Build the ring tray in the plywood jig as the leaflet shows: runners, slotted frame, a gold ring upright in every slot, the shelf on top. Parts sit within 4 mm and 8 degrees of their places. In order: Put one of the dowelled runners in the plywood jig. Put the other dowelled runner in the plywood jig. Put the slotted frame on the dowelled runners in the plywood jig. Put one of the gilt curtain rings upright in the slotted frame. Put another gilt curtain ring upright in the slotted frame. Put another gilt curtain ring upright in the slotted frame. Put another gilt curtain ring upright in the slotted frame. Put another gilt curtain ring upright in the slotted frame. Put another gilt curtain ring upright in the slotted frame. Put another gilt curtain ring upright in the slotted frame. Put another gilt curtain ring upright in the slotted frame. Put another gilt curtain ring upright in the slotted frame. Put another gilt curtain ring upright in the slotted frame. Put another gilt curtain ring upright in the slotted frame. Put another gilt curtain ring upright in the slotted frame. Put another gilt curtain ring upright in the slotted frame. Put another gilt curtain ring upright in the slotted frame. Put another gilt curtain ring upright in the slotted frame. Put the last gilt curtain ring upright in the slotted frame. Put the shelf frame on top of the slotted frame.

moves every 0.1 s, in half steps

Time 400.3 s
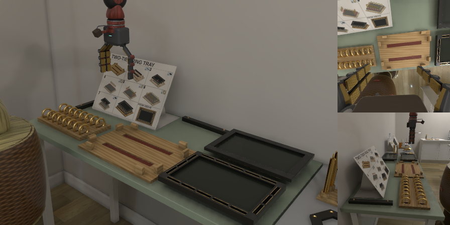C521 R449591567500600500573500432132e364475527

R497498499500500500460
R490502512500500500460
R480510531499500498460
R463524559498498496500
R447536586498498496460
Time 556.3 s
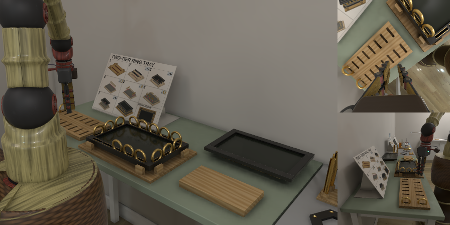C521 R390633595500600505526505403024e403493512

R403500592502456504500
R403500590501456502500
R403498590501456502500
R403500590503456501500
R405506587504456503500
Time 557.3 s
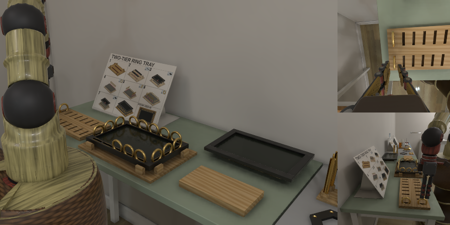C521 R355641628496600503577505437024e385517539

R501496497
hold
hold
hold
R499498498
hold
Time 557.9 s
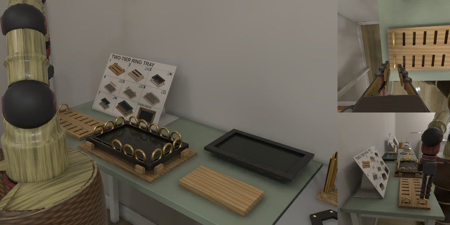C521 R355641628496600503577505437024e385518539

hold
R501496497
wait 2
R501510497
R501522497
R500532496
R501530497501500502492
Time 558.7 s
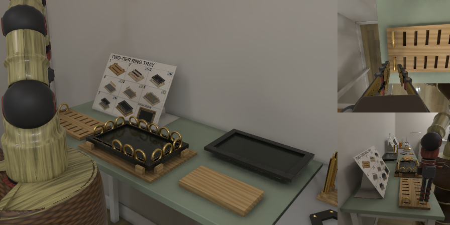C521 R355646629496600503577505437024e384520540

R502526495
R503520496
R500510496
hold
hold
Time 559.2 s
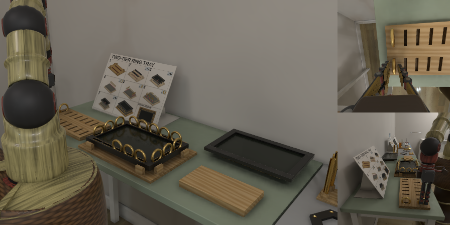C521 R355651628495600503577506437024e384523542

hold
R501494497500500500480
hold
hold
hold
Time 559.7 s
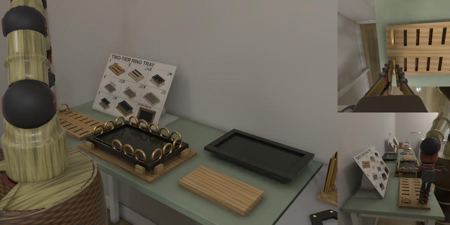C521 R355651628495600503577506437007e384522542

hold
hold
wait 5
R500470496502502499500
R500442496502506499500
R504402494500520500500
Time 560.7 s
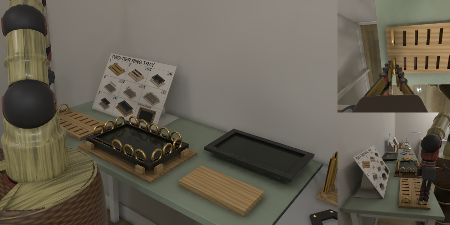C521 R355646628496600504576506435007e385519539

R512386485498534501500
R540402459500544500500
R568438431499548498500
R589472410497548499500
R595488404498544501500
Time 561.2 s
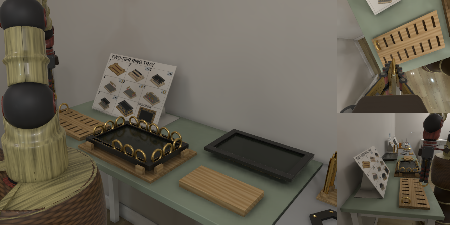C521 R367626616497600506548506412007e392502525

R598498402497542499500
R597498403499542498500
R597498403499544498500
R597498401497542499500
R597498401497542499500
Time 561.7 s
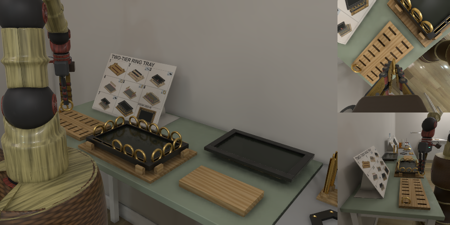C521 R392627592499600506512506401007e404490507

R597498403497542499500
R597498401499542498500
R597496403499542498500
R597498401499544498500
R597498401496544497500
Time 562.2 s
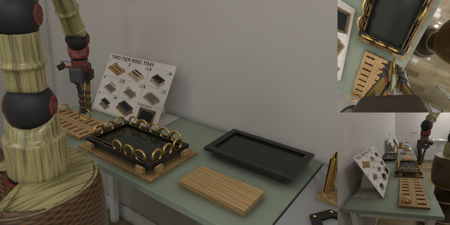C521 R417626568500600507475506403007e412483489

R598498402496542497500
R593502405496542497500
R580516419499540498500
R562534437499538498500
R535546464498528496500
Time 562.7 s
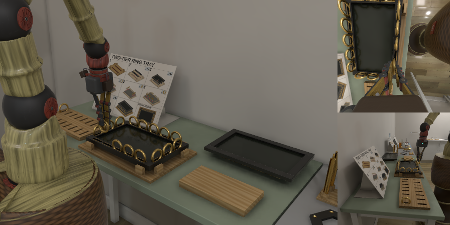C521 R438630547502600505442506419007e417481478

R513548486498516496500
R501532497499506498500
hold
hold
R502494495
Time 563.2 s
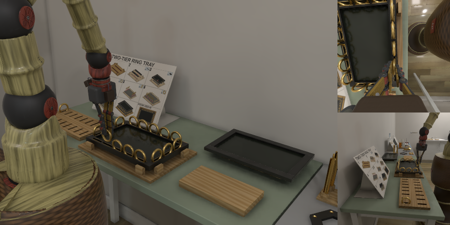C521 R439637545503600504437505423007e419483483

hold
hold
R500500500
hold
R502498499
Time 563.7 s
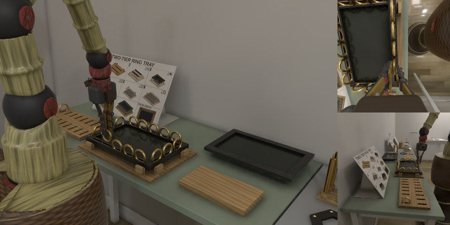C521 R440637545503600504437505423007e419483484

hold
R501496497
hold
R499504498
R501518497
R500528496
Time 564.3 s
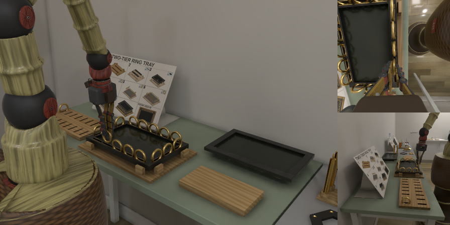C521 R440639545503600504437505423007e420484485

R501528497
R498518496502500499512
R500506496
R500498496
hold
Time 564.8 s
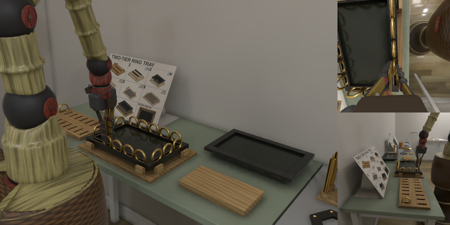C521 R440643545504600505437506423007e421486488

hold
hold
hold
hold
hold
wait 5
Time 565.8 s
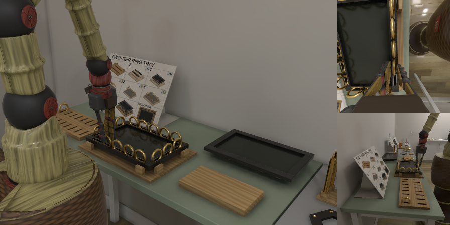C521 R440643545504600505437506423019e421486488

R498472496
R495448503500498500500
R477438530500486500500
R456452559498474501505
R437474591498462501500
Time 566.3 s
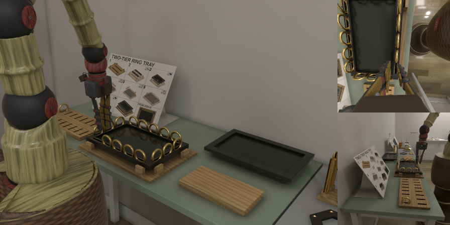C521 R434633553503600505446506416019e418483484

R427492607500454500500
R422500612501452502500
R421500608501452502500
R421498608501452502500
R421498608501452502500
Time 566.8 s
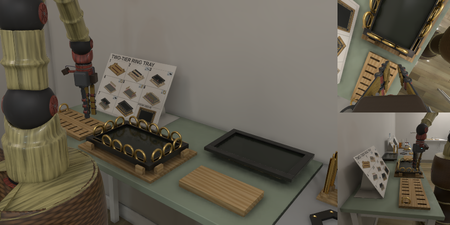C521 R414633582502600504485505401024e412488503

R420500611504452503500
R420500611504450503500
R421500610501450502500
R421500610501452502500
R421502610503452501500
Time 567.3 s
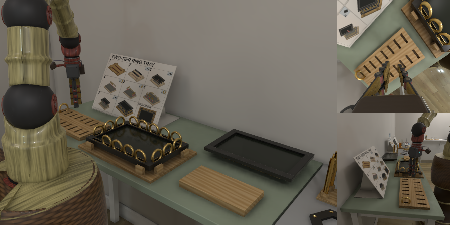C521 R396633608499600504523504403024e404499522

R421500608504452503500
R421498608504452503500
R421500608503452501500
R424506606503450501500
R429514599501452502500
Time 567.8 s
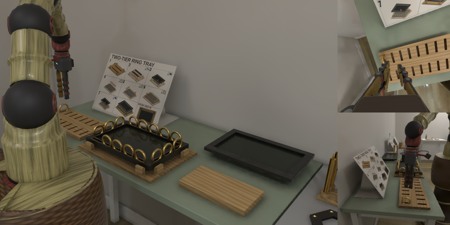C521 R374635639497600503565504424024e395516541

R453530567503460501500
R475540531503472501500
R493528504504484503500
hold
R503496496
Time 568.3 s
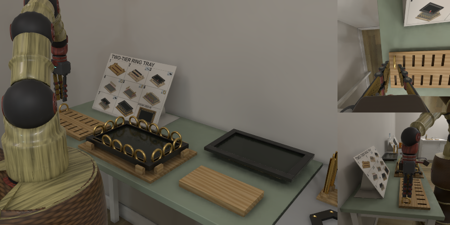C521 R369641645495600503577506437024e392527548

hold
hold
hold
R499510498
R501522497
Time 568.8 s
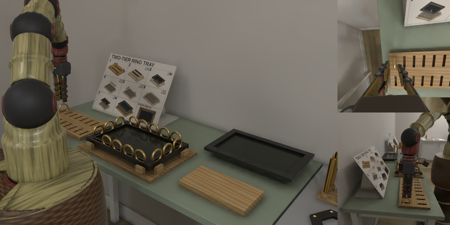C521 R369643646495600503577506437024e392528549

R500532496
R499530498500500500492
R499526498
R501520497
R502508495502500499500
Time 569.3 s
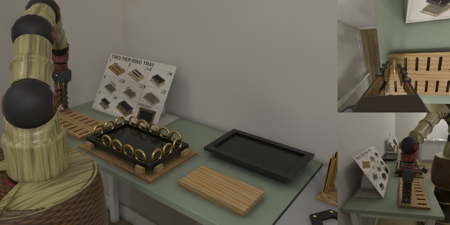C521 R369651646495600503577505437018e391533551

hold
hold
R499496498500500500484
hold
hold
